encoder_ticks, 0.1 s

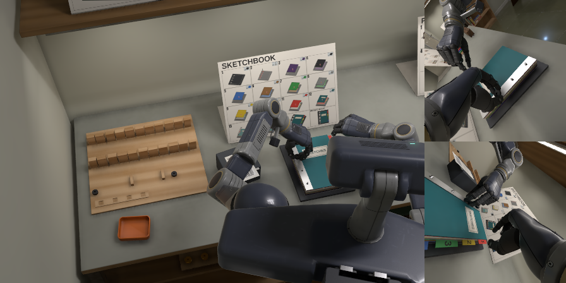R joints 2 49 -19 42 78 -61 -98, 659 27 96, 38 41 -83, 4 89 45, 9, tips 15 30 124, 15 64 126, 6 44 74, -10 40 66, -21 39 60. L joints 27 54 -49 53 72 -82 -73, 578 155 61, 0 1 -100, -14 99 1, 11, tips 19 -35 124, 23 -61 126, 6 -60 124, -10 -41 62, -21 -40 56. Torso joints 602. Base. Camera -494 141 1422, 61 18 -77, 23 -97 -4
2067,2601,1833,2524,2939,1359,928,9,15,30,124,15,64,126,6,44,74,-10,40,66,-21,39,60,2357,2658,1494,2652,2870,1110,1216,11,19,-35,124,23,-61,126,6,-60,124,-10,-41,62,-21,-40,56,602,0,0,2048

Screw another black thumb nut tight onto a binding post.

2068,2599,1832,2528,2938,1359,930,9,15,30,124,16,64,126,6,44,74,-10,40,66,-21,39,60,2329,2690,1498,2587,2902,1068,1114,0,14,-48,119,22,-50,123,6,-55,123,-10,-41,59,-20,-41,55,602,0,0,2048
